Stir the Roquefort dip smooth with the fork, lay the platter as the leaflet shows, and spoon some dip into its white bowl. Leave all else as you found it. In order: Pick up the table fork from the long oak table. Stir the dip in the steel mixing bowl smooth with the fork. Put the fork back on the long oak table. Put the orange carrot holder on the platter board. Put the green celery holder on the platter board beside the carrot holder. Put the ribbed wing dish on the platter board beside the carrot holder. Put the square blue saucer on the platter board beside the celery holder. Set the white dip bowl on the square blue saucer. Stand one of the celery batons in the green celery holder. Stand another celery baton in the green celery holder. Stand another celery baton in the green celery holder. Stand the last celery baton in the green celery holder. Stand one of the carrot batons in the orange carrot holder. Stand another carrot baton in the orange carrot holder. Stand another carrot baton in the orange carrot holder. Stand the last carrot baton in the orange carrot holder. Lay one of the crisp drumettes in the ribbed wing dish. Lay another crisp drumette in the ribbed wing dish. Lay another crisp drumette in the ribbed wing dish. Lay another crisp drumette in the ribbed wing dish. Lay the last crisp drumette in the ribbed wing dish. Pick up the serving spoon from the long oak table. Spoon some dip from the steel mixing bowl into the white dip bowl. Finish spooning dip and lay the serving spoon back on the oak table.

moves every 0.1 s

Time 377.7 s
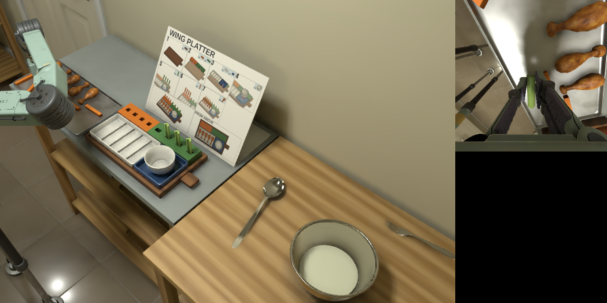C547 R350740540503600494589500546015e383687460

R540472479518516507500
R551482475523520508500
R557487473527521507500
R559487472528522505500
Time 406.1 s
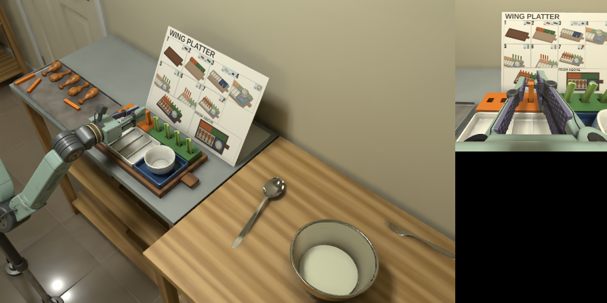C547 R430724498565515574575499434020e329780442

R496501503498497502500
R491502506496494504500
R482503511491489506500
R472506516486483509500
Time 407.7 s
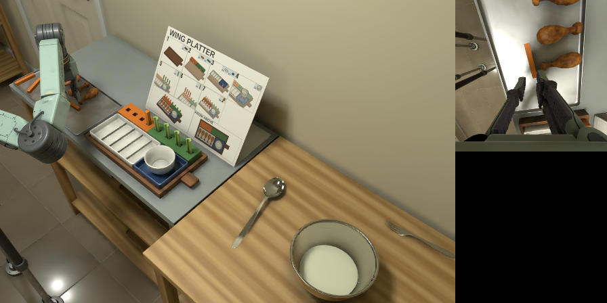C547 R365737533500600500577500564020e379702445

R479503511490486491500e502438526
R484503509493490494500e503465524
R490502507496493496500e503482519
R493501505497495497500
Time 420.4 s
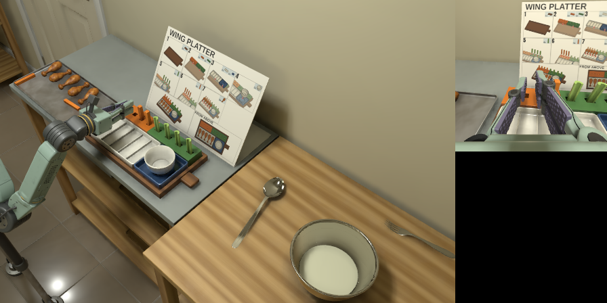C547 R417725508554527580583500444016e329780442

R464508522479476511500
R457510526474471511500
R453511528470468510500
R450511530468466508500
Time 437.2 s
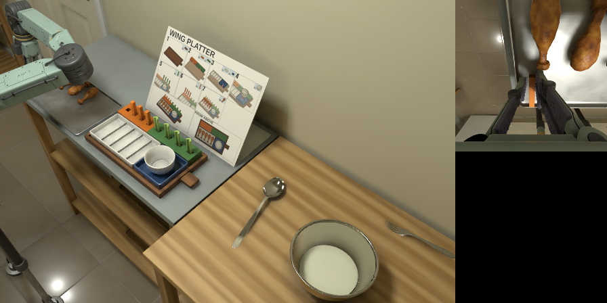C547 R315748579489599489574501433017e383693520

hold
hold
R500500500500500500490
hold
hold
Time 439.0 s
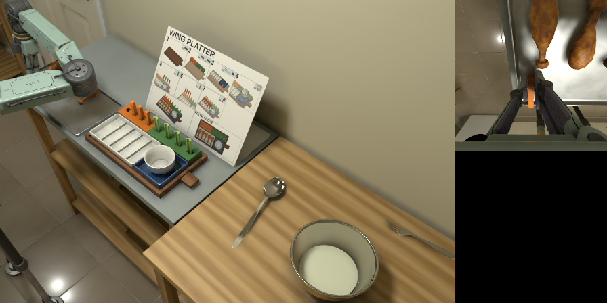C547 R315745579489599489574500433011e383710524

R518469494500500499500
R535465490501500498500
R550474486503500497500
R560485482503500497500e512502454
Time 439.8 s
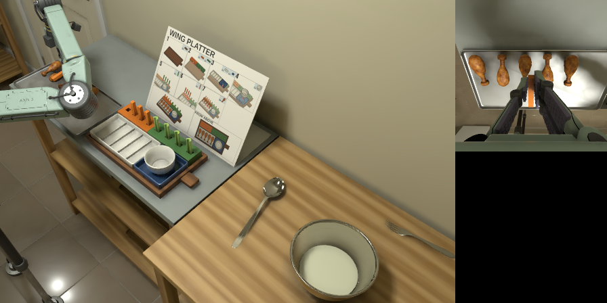C547 R359729566499600499574501433011e390706493

R560492473511499489500
R558492470515500485500
R554492465521500480500
R550492460526500476500e472545419
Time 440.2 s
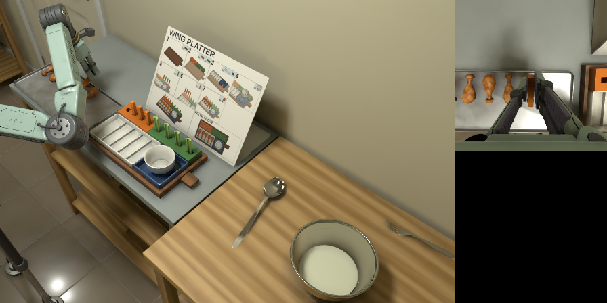C547 R384726552522594526574501433011e387713465

R545491457529499473500e457565421
R541490457530500472500
R537490458530500472500
R533490462528500475500
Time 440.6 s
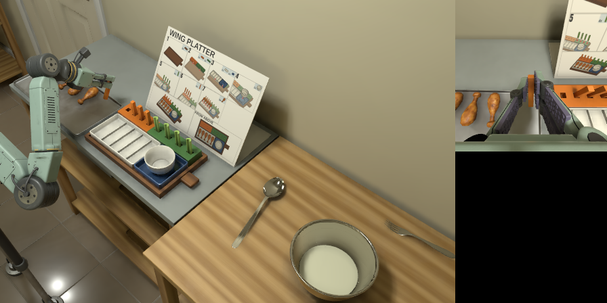C547 R401721534553559561575501434011e364745436

R530491466525500477500
R525492471521500481500
R521496476517500484500
R516501481513501488500
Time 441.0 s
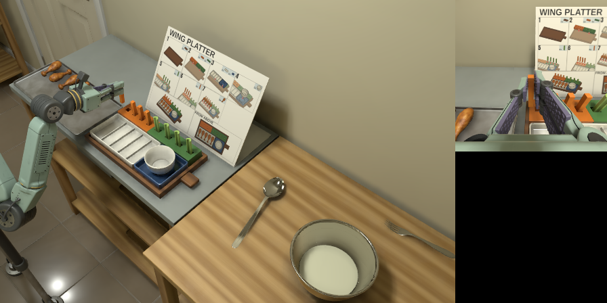C547 R411719522564524573576500435011e336776439

R511506488508501492500
R506511494504500496500
R502512498502500499500
R500509500
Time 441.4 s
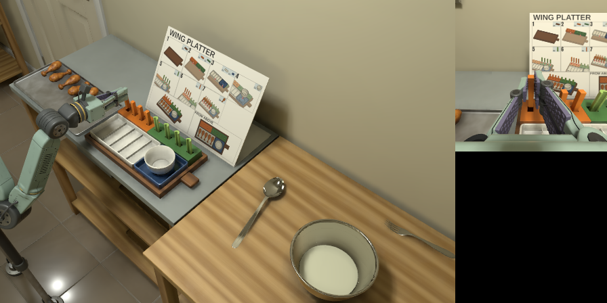C547 R414723520565515574575500434011e326785448

hold
hold
hold
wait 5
R500501500
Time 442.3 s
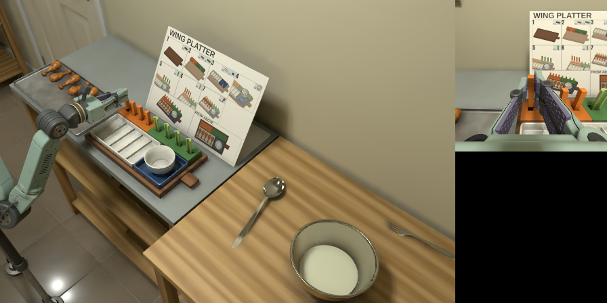C547 R413723520565516574575500434011e325786449

R500503500499500500500
R500504501
R500503501
R500503500
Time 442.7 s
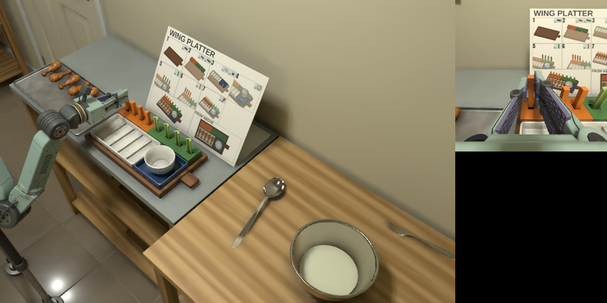C547 R413725520565516574575500434011e325787450

R500504500
R500504500
R500505500
R500506500
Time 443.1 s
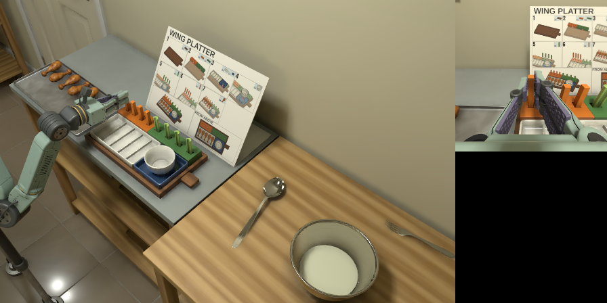C547 R413726520565516574575500434011e323788452

R500506500
R500505500
R500506500
R500506500
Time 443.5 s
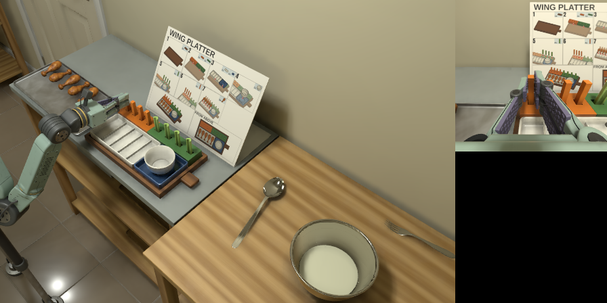C547 R413729520565516574575500434011e321790455

R500506500
R500506500
R500504500
hold
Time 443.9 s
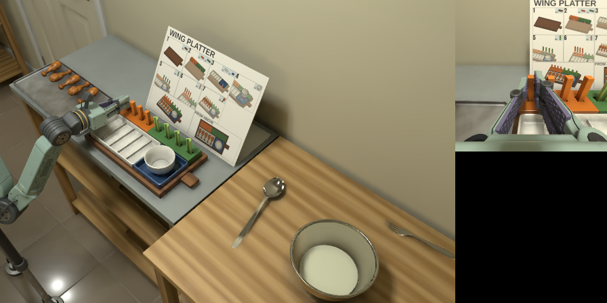C547 R413731520565516574575500434011e319792457

hold
R500500500500500501510
R500500500500500500509
hold
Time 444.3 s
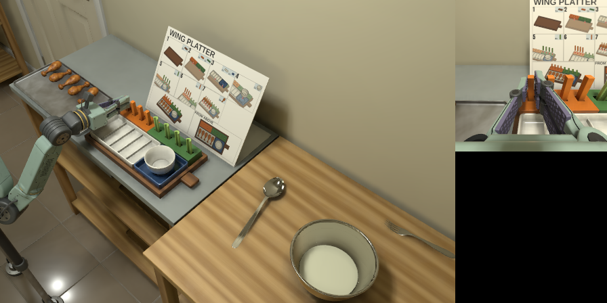C547 R413731520565516574575500434015e319791457

R500500500500500500500
hold
hold
hold
R499498499
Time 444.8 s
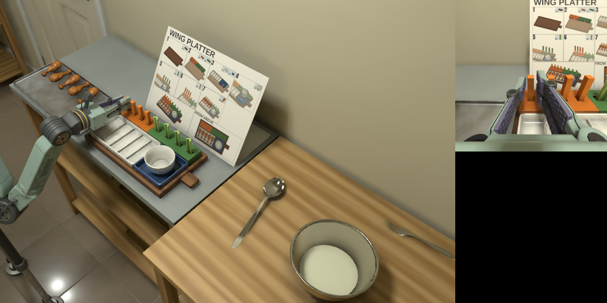C547 R413731520565516574575500434020e319791457

R497493497
R494488494e505492483
R492483491e506489479
R493484492
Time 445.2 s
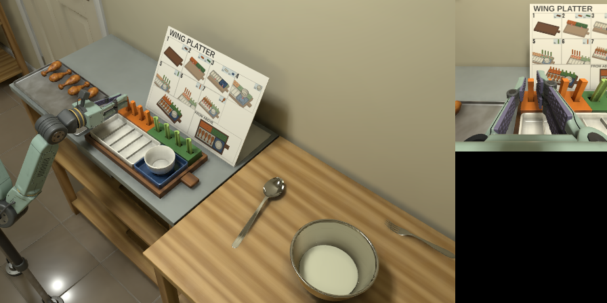C547 R411727518565517574575500434020e321789451

R495489495
R498494497
hold
hold
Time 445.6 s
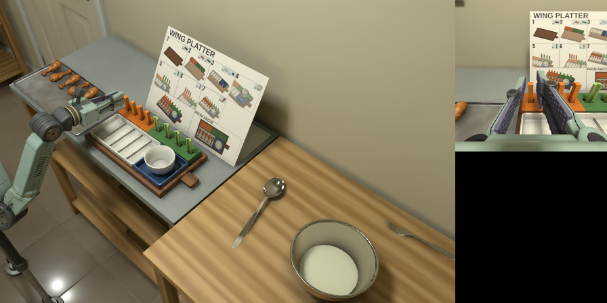C547 R410723516565517574575500434020e322787448

hold
R498501502497500502518
R494502505494499505500e514489488
R489503510489499511500e529474475
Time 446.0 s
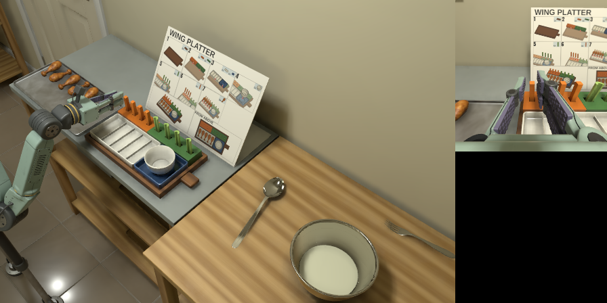C547 R409724517564522574575500434024e325784446

R485504515484499515500
R481504518479500519500
R479505520476500521500
R477505521475499522500
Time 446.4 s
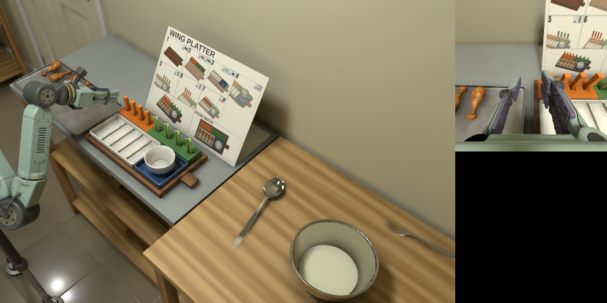C547 R401726524554557562576500435038e348760431

R475505523472499525500
R474504524472499525500e563410523
R473504526473499523500e549407529
R471504528476499520500
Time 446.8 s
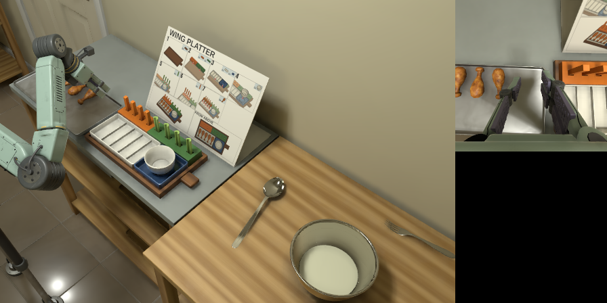C547 R390728535526591531576500435038e375721439

R467504537480499517500e523406539
R465505545485499514500e513408543
R465505545488500510500e513441554
R467506544492500508500
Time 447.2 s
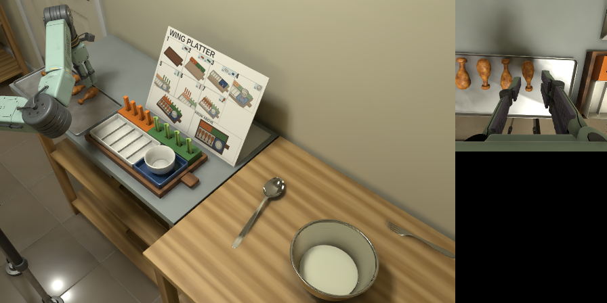C547 R375730552506600506577499436038e383688460

R474508536495500506500
R483510523497499504500
R491512512
R496512505
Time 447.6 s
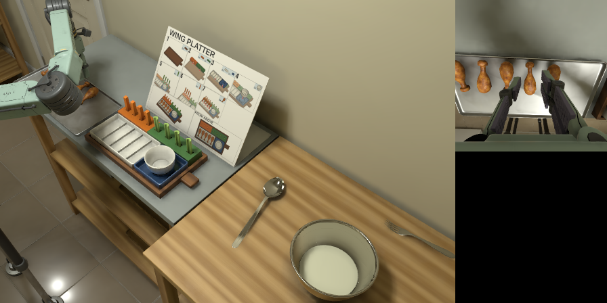C547 R367734563500600499577499436038e386686476

R499508501
R500504500
hold
hold
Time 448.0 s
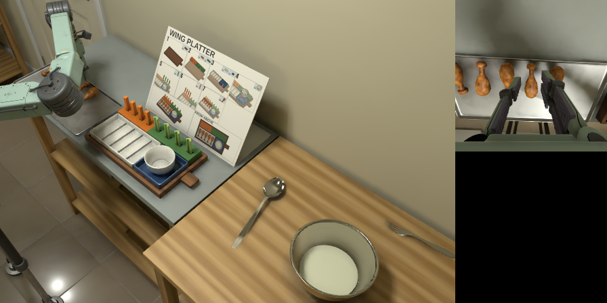C547 R366736563500600500577500436038e387688476

hold
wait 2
R500503500
R500507499500499500500
R499514498
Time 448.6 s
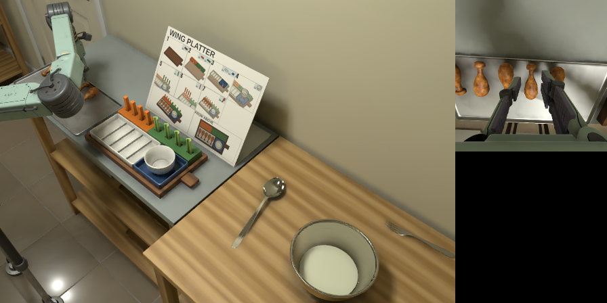C547 R366738563500600500578500437038e387688475

R499519498500499500500
R499520499
R500517500
R500512500
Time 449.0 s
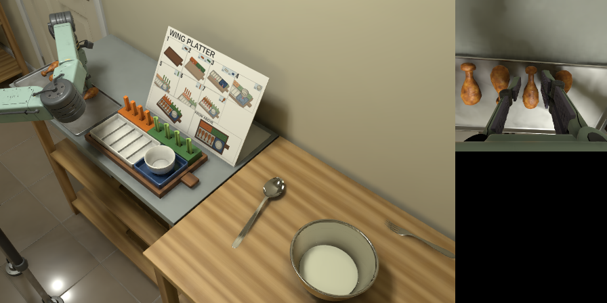C547 R366746562500600500578500437038e387692475

R500507500
hold
R500501500
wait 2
R500500500500500500480
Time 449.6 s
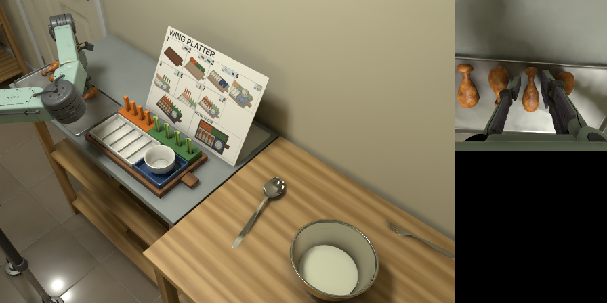C547 R366747562500600500578500437038e388693475

hold
hold
hold
hold
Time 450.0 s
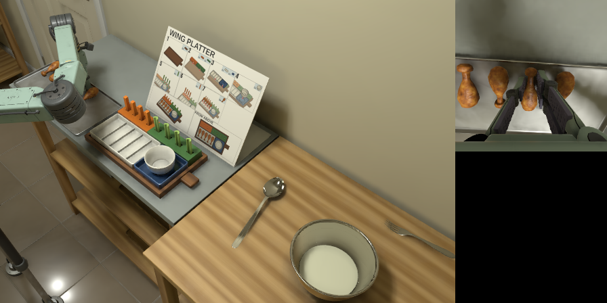C547 R366747562500600500578500437021e388693475

hold
hold
hold
R500489500
R501478498500501500500
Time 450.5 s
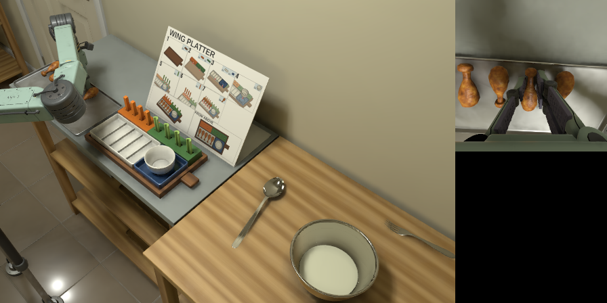C547 R366746562500600500578500437020e387692475

R506470491500508500500
R513469482500518501500
R521479471500529501500
R527491463500538500500
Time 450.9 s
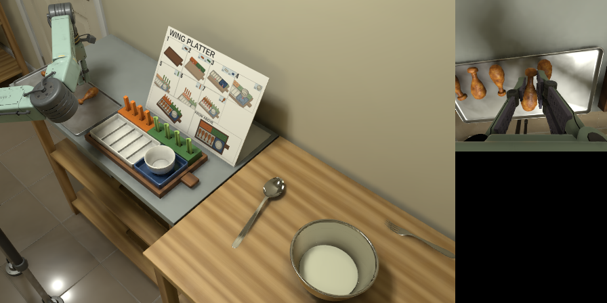C547 R371734555500600501560501420020e384686466

R530498458499543500500e483495456
R532498455499546500500
R533498454500547500500
R532498454500547500500
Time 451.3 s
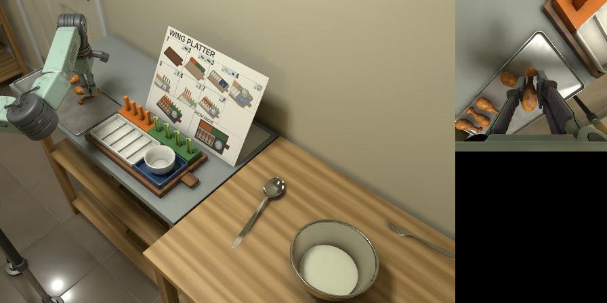C547 R385733537500600501498501400020e376683447

R532499454499547500500
R532498455499547500500
R532498455500546500500
R532498455500545500500e479494479
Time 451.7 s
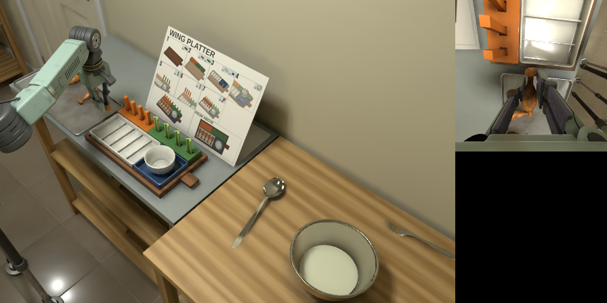C547 R399732517500600501434500425020e365679434

R533498454499547500500e480494482
R533498454499547500500
R532498456500545500500
R532498455500546499500
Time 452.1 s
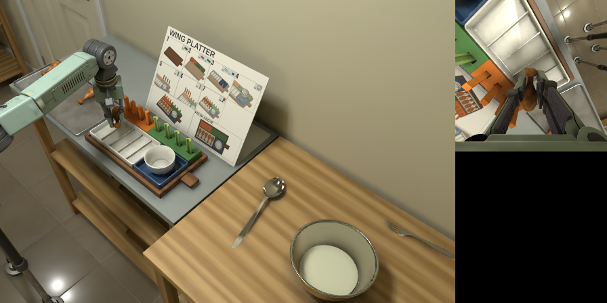C547 R413732498499600501401500484020e357676427

R529499459499543499500
R527498462499539500500e495497497
R522499469499532500500e501509496
R518500475500525500500e502511496
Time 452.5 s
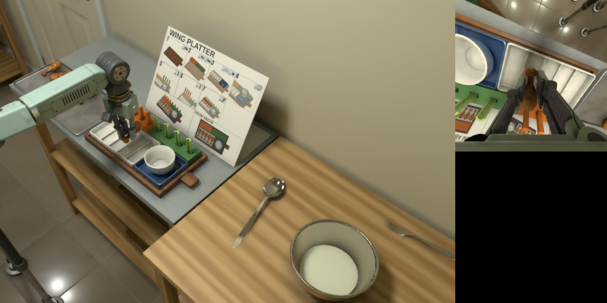C547 R425731482500600500409499541020e355676425

R514503481500519499500e501507497
R510506486499514499500e500502499
R505510493499508500500e501504499
R502512498500504500500
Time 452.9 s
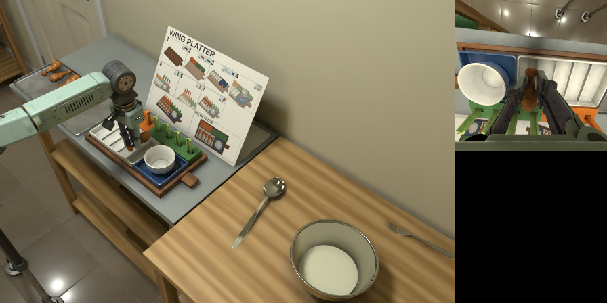C547 R429733475500600500420500560020e355678424

R501510500
R500505499
R500502500
hold
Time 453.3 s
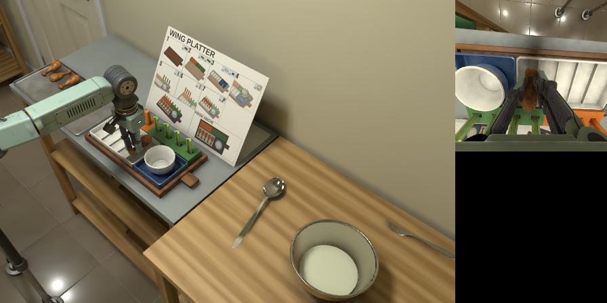C547 R430736475500600500421500561020e355680424

hold
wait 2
R500501499
R500503499500499500500
R500505498500498500500
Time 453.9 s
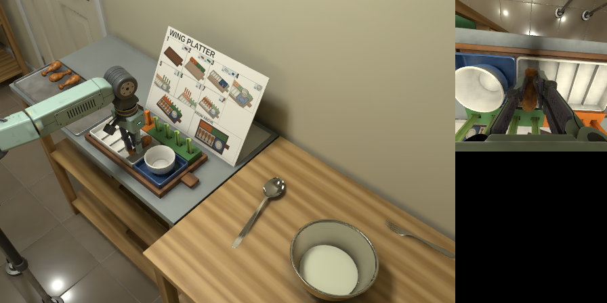C547 R430737475500600500420500560020e355680424

R500505499
R500505500
R500506501
R500506501
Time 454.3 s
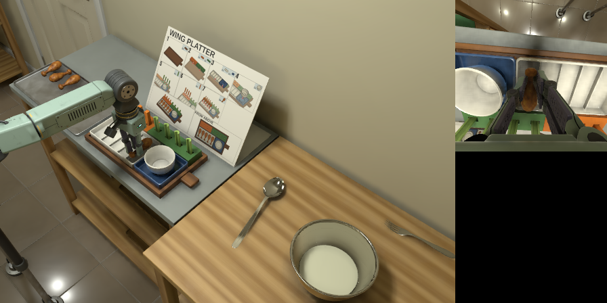C547 R430740475500600500420500560020e355681423

R500506500
R500506500
R500506500
R500505500
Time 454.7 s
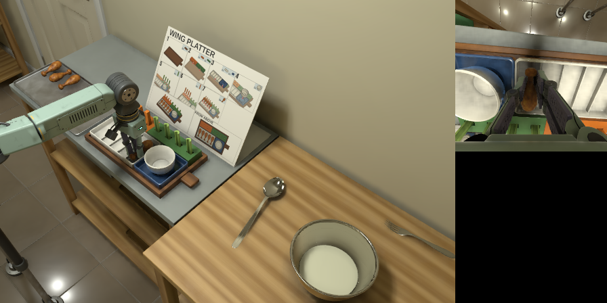C547 R430742475500600500420500560020e356682423

hold
hold
hold
R500500500500500500505
hold
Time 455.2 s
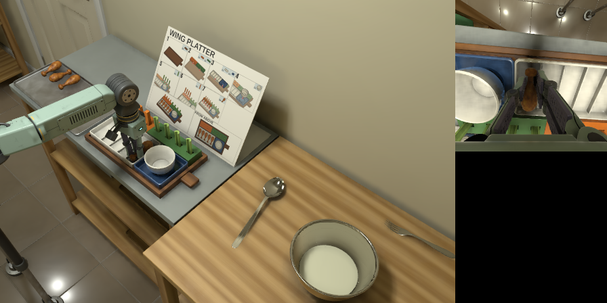C547 R430743475500600500420500560021e356683423

hold
hold
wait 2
R500498500
R500493500
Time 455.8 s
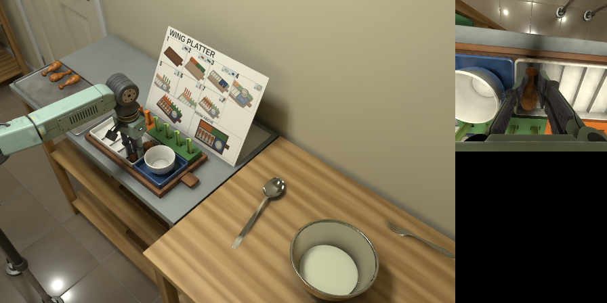C547 R430743475500600500420500560025e356683423

R500487500
R500481500
R500481500
R500487500
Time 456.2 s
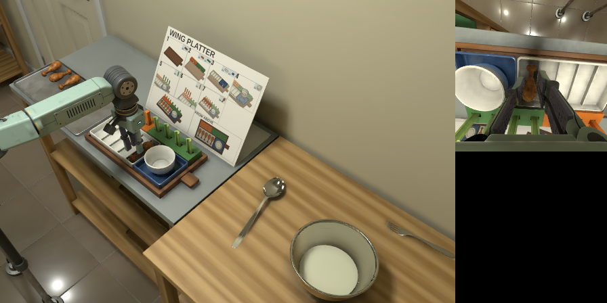C547 R430736475500600500420500560025e355679424

R500493500
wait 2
R500500500
hold
R499500501500498500513
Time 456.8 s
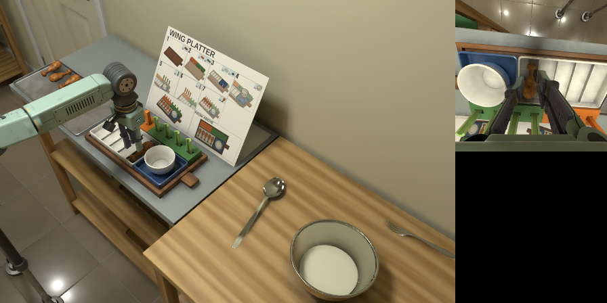C547 R430734475500600500420500560025e355678424

R496500504500494500500
R492501510500487500500
R486501518500478500500
R481500525500468500500
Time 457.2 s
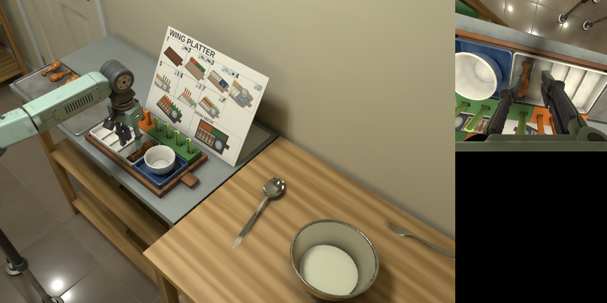C547 R426734479500600500410500543038e355679424

R475500532500459500500
R472501536500454500500e506510501
R471502537500453500500
R471501537500452500500
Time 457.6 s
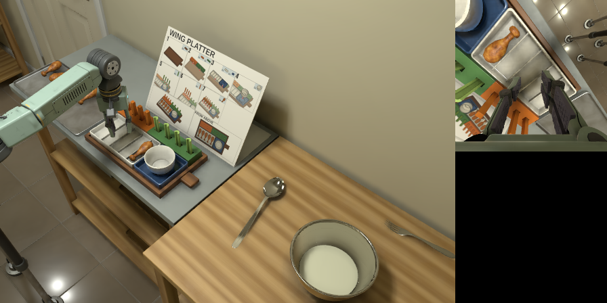C547 R414734494501600500402500479038e357682424

R470500538500452500500
R470501538500451501500
R470502538500451501500
R470502538500451501500e520513515
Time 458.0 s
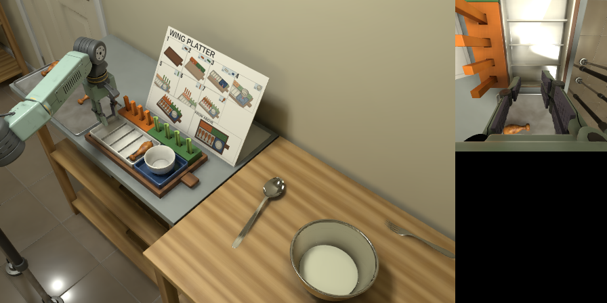C547 R401735510501600500441500419038e363685429

R470501538501451501500
R471501538501451501500
R471501537500452500500
R471501537500453500500
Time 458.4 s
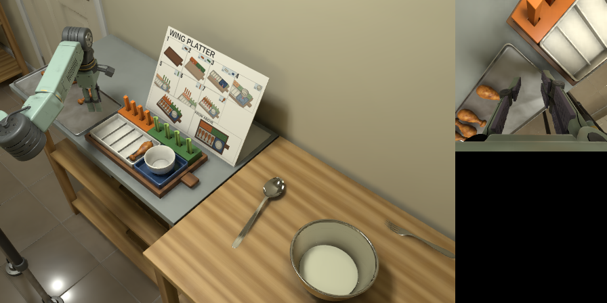C547 R389735526500600500510500400038e372689438

R471501536500454501500e516492528
R475501530500460501500e512490525
R480501526501466500500
R484501521501473500500
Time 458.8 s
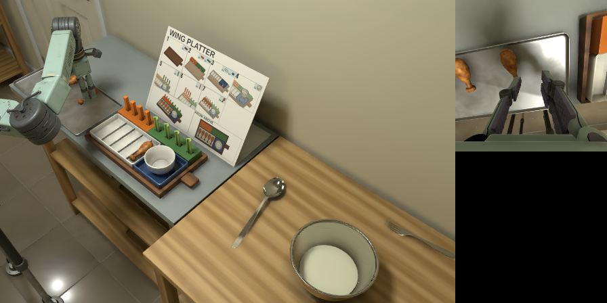C547 R377736539500600500566500424038e378688450

R488501515500480501500
R491500511500486501500
R494500507500491500500
R497500504501494500500
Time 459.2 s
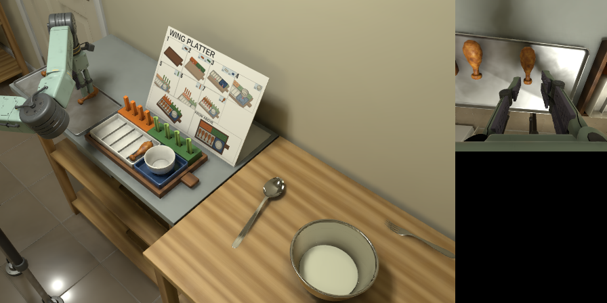C547 R373736544500600500581500442038e381689456

R499500502
R499500501500499500500
hold
R500500500
